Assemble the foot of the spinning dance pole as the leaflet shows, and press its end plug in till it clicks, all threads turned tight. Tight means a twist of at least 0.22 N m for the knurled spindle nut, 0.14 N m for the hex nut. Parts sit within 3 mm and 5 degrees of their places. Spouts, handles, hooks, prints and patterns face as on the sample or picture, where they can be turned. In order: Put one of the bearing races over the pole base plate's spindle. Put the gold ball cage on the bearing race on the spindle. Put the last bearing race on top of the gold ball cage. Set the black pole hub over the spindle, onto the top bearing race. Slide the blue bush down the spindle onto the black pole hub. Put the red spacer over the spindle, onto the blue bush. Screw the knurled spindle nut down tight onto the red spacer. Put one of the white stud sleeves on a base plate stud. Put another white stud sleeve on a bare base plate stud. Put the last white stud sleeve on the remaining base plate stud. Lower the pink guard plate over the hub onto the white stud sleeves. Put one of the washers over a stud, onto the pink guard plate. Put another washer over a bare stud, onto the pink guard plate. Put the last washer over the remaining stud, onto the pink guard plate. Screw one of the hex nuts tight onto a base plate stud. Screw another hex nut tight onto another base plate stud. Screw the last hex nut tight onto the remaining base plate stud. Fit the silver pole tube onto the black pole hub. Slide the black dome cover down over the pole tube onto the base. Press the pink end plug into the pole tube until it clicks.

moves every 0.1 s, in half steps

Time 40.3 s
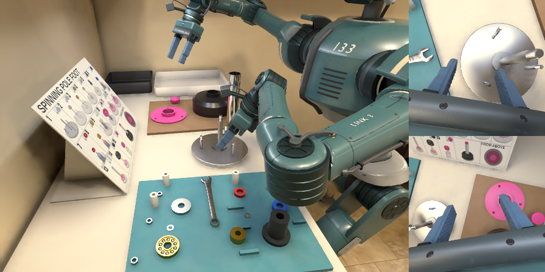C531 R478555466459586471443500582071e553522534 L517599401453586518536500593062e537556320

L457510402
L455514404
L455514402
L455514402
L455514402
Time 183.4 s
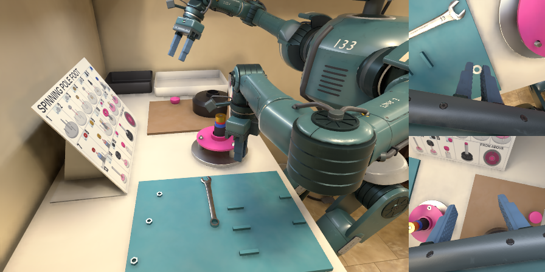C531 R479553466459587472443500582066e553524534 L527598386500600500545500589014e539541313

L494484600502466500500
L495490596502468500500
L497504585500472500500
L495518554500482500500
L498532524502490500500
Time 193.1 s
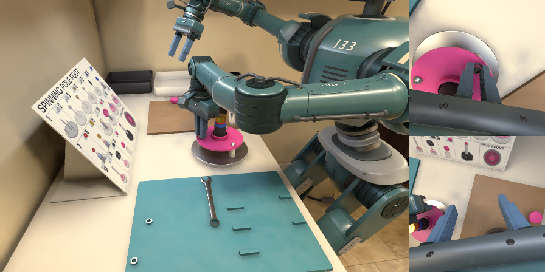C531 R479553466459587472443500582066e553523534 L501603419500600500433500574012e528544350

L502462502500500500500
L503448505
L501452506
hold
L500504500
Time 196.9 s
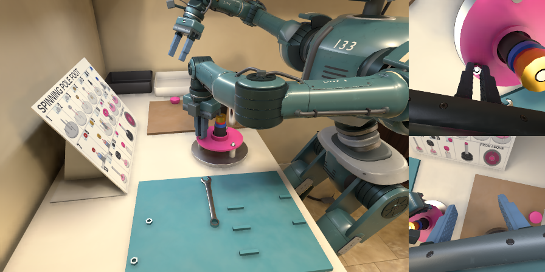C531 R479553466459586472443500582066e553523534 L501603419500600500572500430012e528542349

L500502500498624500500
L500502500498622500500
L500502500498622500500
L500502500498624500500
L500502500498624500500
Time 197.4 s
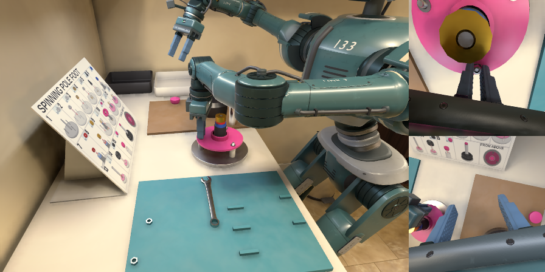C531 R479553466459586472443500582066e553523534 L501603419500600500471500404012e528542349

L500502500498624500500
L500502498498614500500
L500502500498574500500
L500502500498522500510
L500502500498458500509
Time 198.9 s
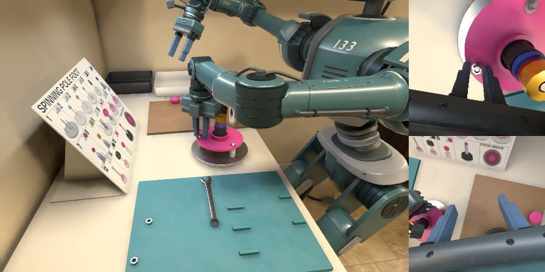C531 R479553466459587472443500582066e553523534 L501603419500600500590500455021e528542350

L498500500500378500500
L498500500500378500500
L500500498502376502500
L500500500502376502500
L500500500500378500500
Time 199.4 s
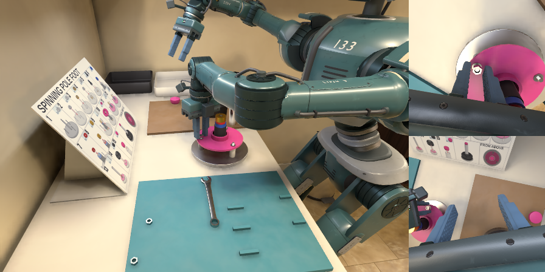C531 R479553466459587472443500582066e553523534 L501603419500600500574500568021e528542349

L500500500500378500500e499508504
L500500500500378500500
L500500500502378500500
L500500500502378500500
L500502500500378502500
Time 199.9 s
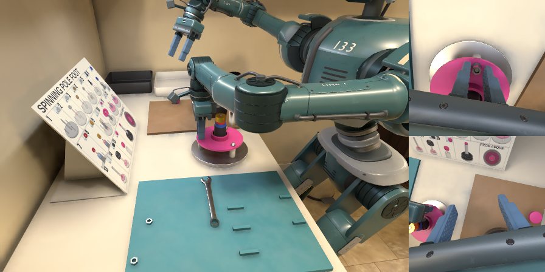C531 R479553466459587472443500582066e553524534 L501603418500600500474500597021e528544349

L500500500500378500500
L502500500500378500500
L500500500502386500500
L500500500500426500500
L500500500500470500500
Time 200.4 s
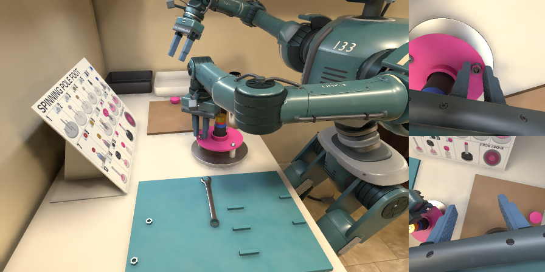C531 R479553466459587472443500582066e553524534 L501603418500600500409500542021e528545349

hold
hold
L500500500500550500479
L502500500500598500500
L502500500498620500500
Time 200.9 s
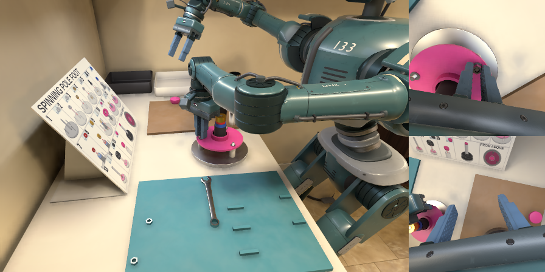C531 R479553466459587472443500582066e553524534 L501603419500600500435500576013e528544349

L500500502498622500500
L500500502498622500500
L500500502500622500500
L500500502500624500500
L500500502500624498500
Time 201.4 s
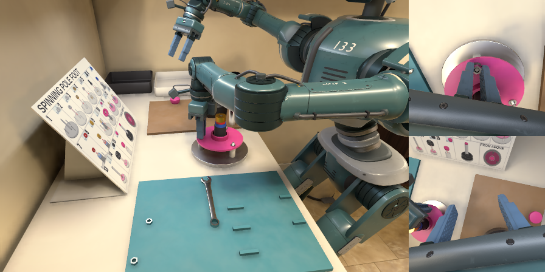C531 R479553466459587472443500582066e553524534 L501603418500600500538500592012e528543350

L500500502500622498500
L500500502500622500500
L500500502500622500500
L500500502498624500500
L500500502498624500500
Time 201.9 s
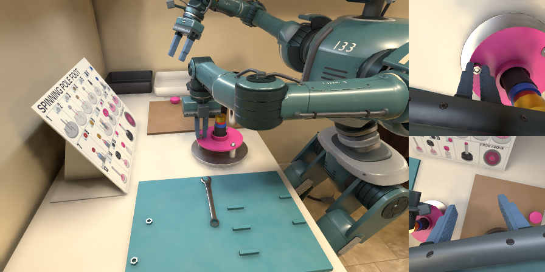C531 R479553466459587472443500582066e553524534 L501603418500600500600500508012e528543349

L500500502498622500500
L500500502500622500500
L502500502500622498500
L502500502498622498500
L502500502498622500500
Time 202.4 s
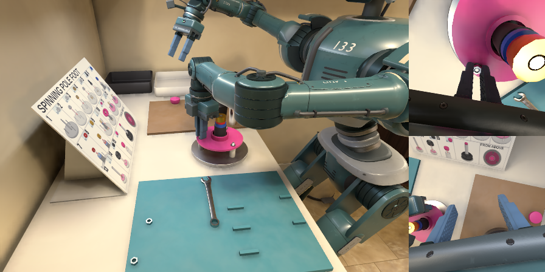C531 R479553466459587472443500582066e553524534 L501604418500600500554500416012e528542350

L502500502498622500500
L502500502498622498500
L502500502498624498500
L502500502498624498500
L502500502498622500500
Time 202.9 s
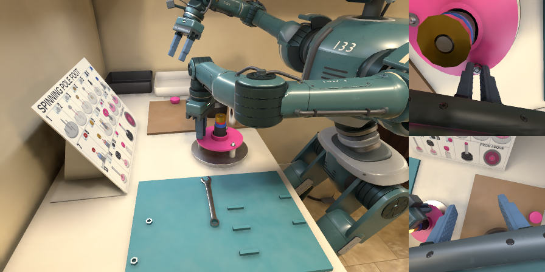C531 R479553466459587472443500582066e553524534 L501604419500600500450500414012e528542350

L502500500498614500500
L502500500500574500500
L502500500500522500510
L502500500500458500509
L500500500500408500500
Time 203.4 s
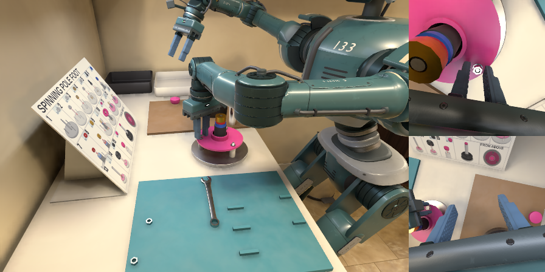C531 R479553466459587472443500582066e553524534 L501604419500600500432500427021e528542350

L498500500500382500500
L500500500502378500500
L502500500502376500500
L500500500502376500500
L498500500500378500500
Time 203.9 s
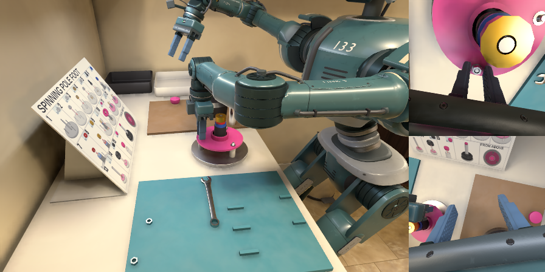C531 R479553466459587472443500582066e553524534 L501604419500600500534500406021e528542350

L500500500500378500500
L500500500502378500500
L500500500502378502500
L500500500500378500500
L500500500500378500500
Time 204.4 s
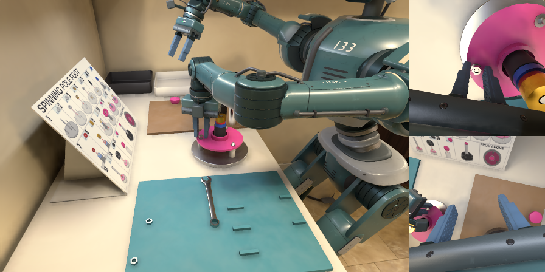C531 R479553466459587472443500582066e553524534 L501604419500600500599500486021e528542350

L500500500502378500500
L500500500502378502500
L500500500500378500500
L500500500500378500500
L500500500500378500500
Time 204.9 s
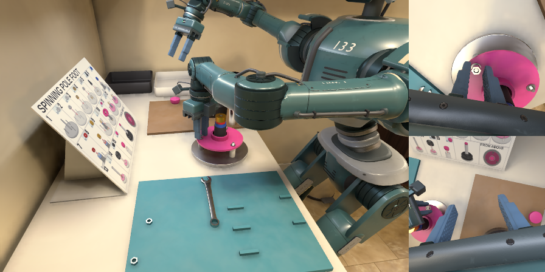C531 R479553466459587472443500582066e553524534 L501604419500600500567500574021e528543350

L500500500500378502500e503510496
L500500500502378502500
L500500500502378500500
L500500500500378500500
L500500500500378500500
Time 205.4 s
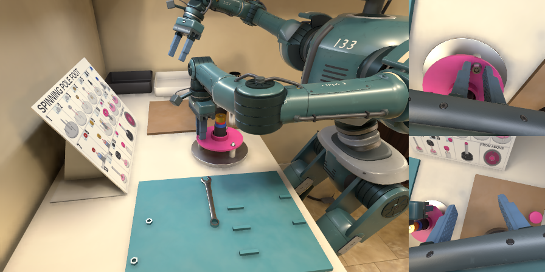C531 R479553466459587472443500582066e553523534 L501603419500600500455500589021e528545350

L500500500500378500500
L500500500502386500500
L500500500500426500500
L500500500500470500500
hold
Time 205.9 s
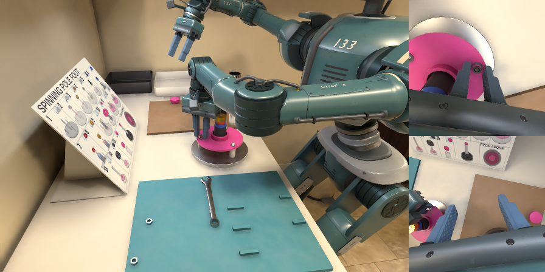C531 R479553466459586472443500582066e553523534 L501604419500600500410500543021e528546350

hold
L500500500500548500479
L500502500500596500500
L500502500500620500500
L500502500498622500500
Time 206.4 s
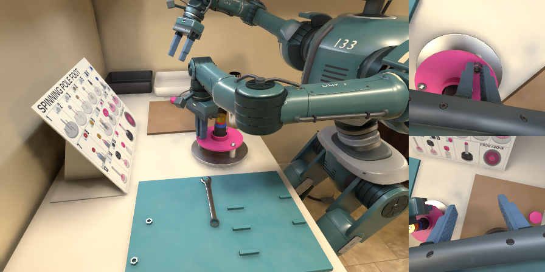C531 R479553466459586472443500582066e553523534 L501604419500600500454500589012e528545350

L498502500498624500500
L498502500500624500500
L498500500500622500500
L498500502500622500500
L498500502500622500500
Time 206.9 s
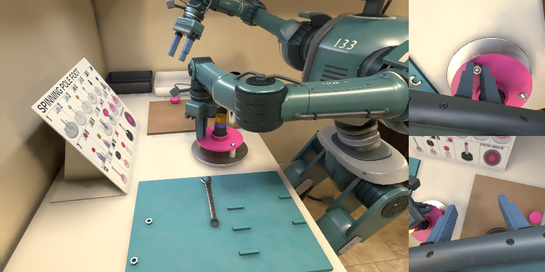C531 R479553466459587472443500582066e553523534 L501604418500600500558500582012e528544349

L500502502498622500500
L500502502498622500500
L500502502498622500500
L500502502500622500500
L500502502500622498500
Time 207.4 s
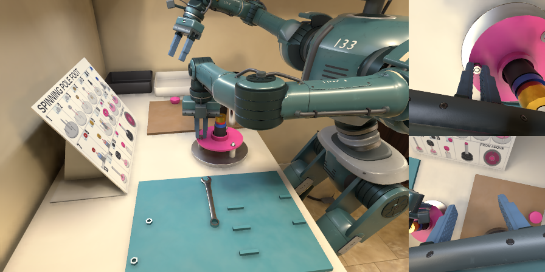C531 R479553466459587472443500582066e553523534 L501604418500600500599500487012e528543349

L500502502498622498500
L500502502498622500500
L502502502500622500500
L502502502500622498500
L502502502498622498500
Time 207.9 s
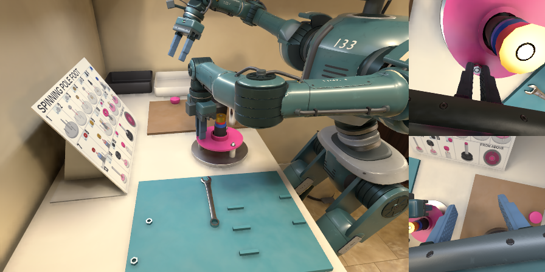C531 R479553466459587472443500582066e553523534 L501604418500600500535500406012e528542350

L502502502498624500500
L502502502498624500500
L502502500498622498500
L502502500498622498500
L502502500498614500500
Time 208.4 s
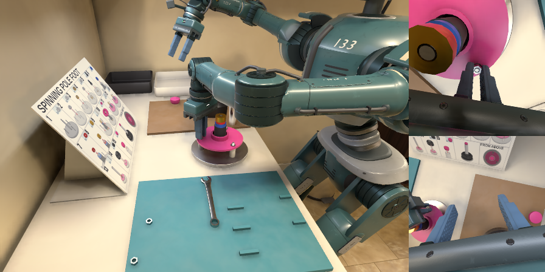C531 R479553466459587472443500582066e553523534 L501604419500600500433500426012e528541350

L502502500498574500500
L500500500498522500510
L500500500500456500509
L500500500500406500500
L500500500500382500500
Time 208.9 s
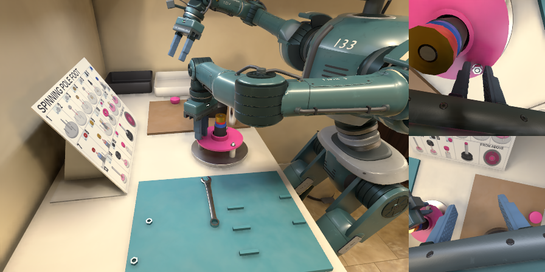C531 R479553466459587472443500582066e553523534 L501604419500600500450500413021e528541350

L500500500500378500500
L500500500502378500500
L500500500502378502500
L500500500500378502500
L500500500500378500500
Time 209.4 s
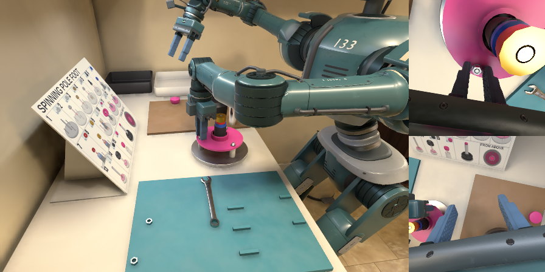C531 R479553466459587472443500582066e553523534 L501604419500600499553499415021e528542350

L500500500502378500500
L500500500502378500500
L500500500502378500500
L500500500500378500500
L500500500500378502500
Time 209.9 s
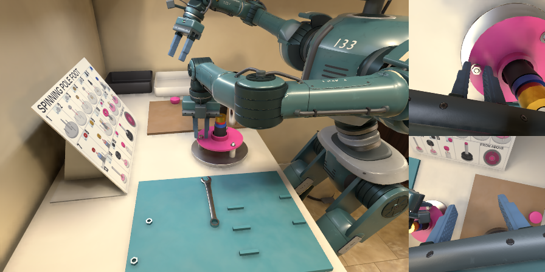C531 R479553466459587472443500582066e553523534 L501604419500600500600500508021e528542350

L500500500500378502500
L500500500502378500500
L500500500502378500500
L500500500500378500500
L500500500500378500500
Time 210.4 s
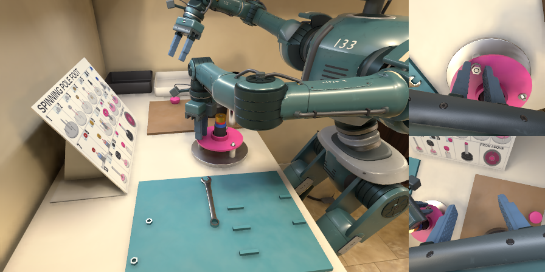C531 R479553466459587472443500582066e553523534 L501604419500600500539500592021e528543350

L500500500500378500500e500514500
L500500500500378502500
L500500500500378502500
L500498500502378502500
L500502500502378500500
